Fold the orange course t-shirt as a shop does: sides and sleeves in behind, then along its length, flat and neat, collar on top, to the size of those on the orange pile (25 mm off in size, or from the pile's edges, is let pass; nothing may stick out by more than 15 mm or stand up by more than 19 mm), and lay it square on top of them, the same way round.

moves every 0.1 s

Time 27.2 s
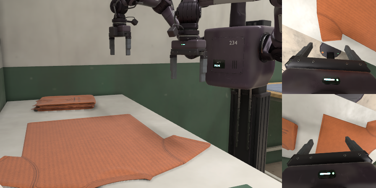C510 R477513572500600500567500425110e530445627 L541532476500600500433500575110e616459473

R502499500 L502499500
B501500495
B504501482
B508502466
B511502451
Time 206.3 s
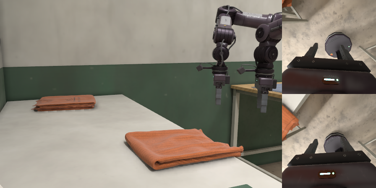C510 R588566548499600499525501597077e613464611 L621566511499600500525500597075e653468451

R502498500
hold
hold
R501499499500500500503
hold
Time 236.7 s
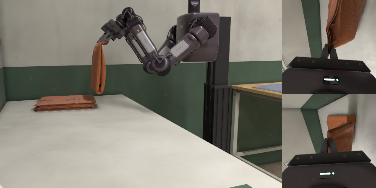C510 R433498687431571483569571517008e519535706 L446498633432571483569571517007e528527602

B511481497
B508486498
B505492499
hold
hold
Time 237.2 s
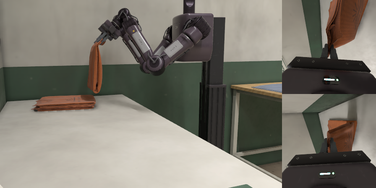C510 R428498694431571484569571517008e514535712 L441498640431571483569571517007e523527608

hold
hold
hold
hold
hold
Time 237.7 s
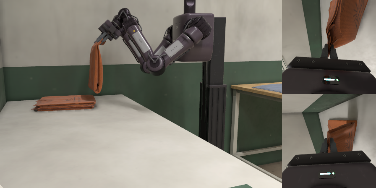C510 R428498694431571484569571517008e514535712 L442498640431571483569571517007e523527608

hold
hold
hold
hold
hold
R503501500 L502501500
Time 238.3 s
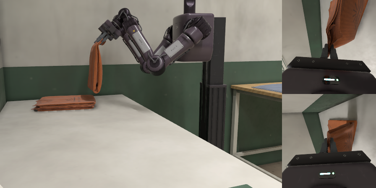C510 R428498694431571484569571517008e514535712 L442498640431571483569571517007e523527608

R506502501 L503503500
R506503502500501500500 L503504500500501500500
R506503502 L503504500
R505504501 L503504501
R505505501500501501500 L502505500500501500500
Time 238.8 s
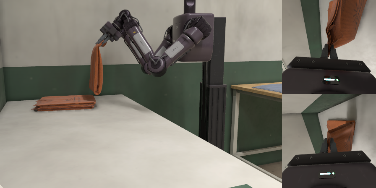C510 R431500694431571484569570516008e516537713 L442501640431571484569571516007e524529608

R505505501 L502505500
R505505501500501500500 L503505501
R504506501 L502505501499501501500
R503506501500501500500 L502506500
R503506501499502500500 L502507500500501500500
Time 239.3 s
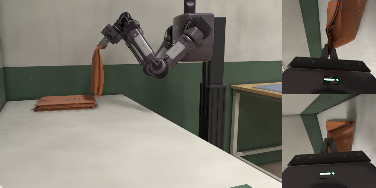C510 R432504695431571485569571515008e519540715 L443504640431571485569571515007e527531607

R503507500 L502507500500501500500
R502507500 L501506501500502500500
R501507500500501500500 L501507501
R501507500 L501508500
R500507500500501501500 L500508499
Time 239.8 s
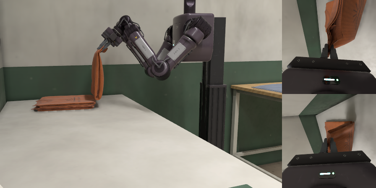C510 R432509695431571486570570513008e522542717 L443509641431571487570571513007e529534606

R498508500 L498507499
R496509499 L495508499
R494508498500500500500 L493509498
R492508497 L493508497
R491508497500500500500 L492508497
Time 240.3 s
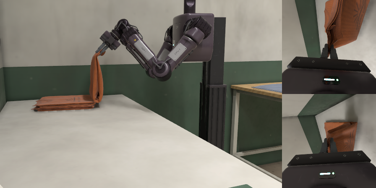C510 R429514694431571487570571513008e524543718 L439514640431571486570570513007e530534605

R491507497500500499500 L491508497500500500500
R489507497500499499500 L490508497500500499500
R487508497500499499500 L488508497
R486509497 L487508497500499499500
R485508496500500499500 L487508496501499499500
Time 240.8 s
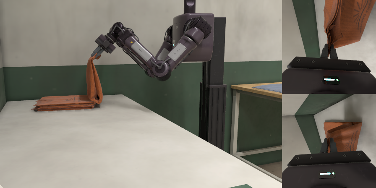C510 R422519693432572486571569514008e522542718 L432519638432572486571569514007e530534606

R485508496 L487508496501500499500
R486509496500499499500 L487509496500500499500
R486510496501499499500 L487510496500499499500
R486510496 L487510496500499499500
R486511497500500499500 L487511496500500499500
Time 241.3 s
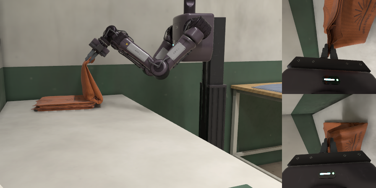C510 R413525690434574486573567515008e518539718 L424525636435574486573567515007e528532607

R486510497500499498500 L487511497500500499500
R485510496 L487510496500499499500
R486511496500500499500 L487510496501499499500
R486510496500500499500 L487511496501500498500
R487510496500500499500 L487511496
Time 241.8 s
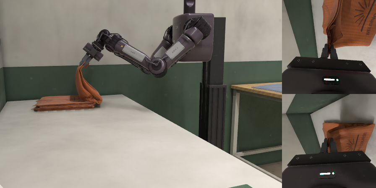C510 R404531688437576486575565516008e514536717 L416531634437577486575564517007e525530609

R487509497501500499500 L488509497500500499500
R488510497501499498500 L489509497500499499500
R488509497 L489509496500499498500
R489509496500500499500 L489509496
R489508497500500499500 L490509497501500499500
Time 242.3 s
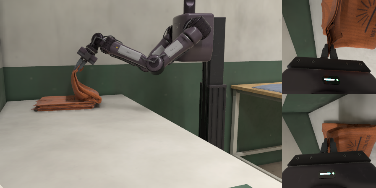C510 R396537686439578486576562517008e509532717 L409537632440578486576562517007e522526611

R489508497500500499500 L491508497501500499500
R490507497500500499500 L491507497500500499500
R491507497501499499500 L491507497500499499500
R492506498501499499500 L492507497500499499500
R492506498500500499500 L493506498500500499500
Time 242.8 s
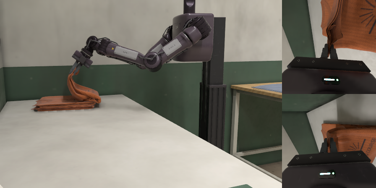C510 R390542685442580486578560519008e505527716 L403542631442580486578560519007e519522612

R493505498500500499500 L494505498500500499500
R495504498500500499500 L495504498
R498502499 L498503499
L501500499
hold
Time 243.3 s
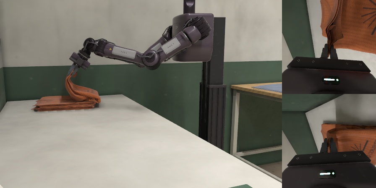C510 R387545684443581486579559519008e503524715 L400545630442581486578559519007e517520613

hold
R501499500 L501499499501500499500
hold
L502499500500500500500
hold
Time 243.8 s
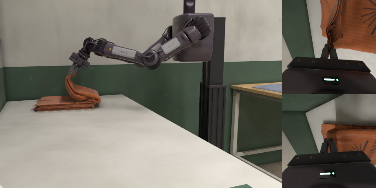C510 R387545684443581486579559519008e503524715 L400545630443581486579559519007e517520614

hold
hold
hold
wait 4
R503498500 L503498500 B501500500
R504499500 B502500500
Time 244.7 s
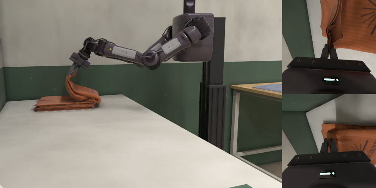C510 R387544684443581486579559519008e503524715 L400544630443581486579559519007e517520614

R505499501 L504499500 B503500500
R505500501 L505500500 B504500500
R506499501 L507500500 B505500500
R507499501 L507499500 B505500500
R508499501 L508499500 B506500500
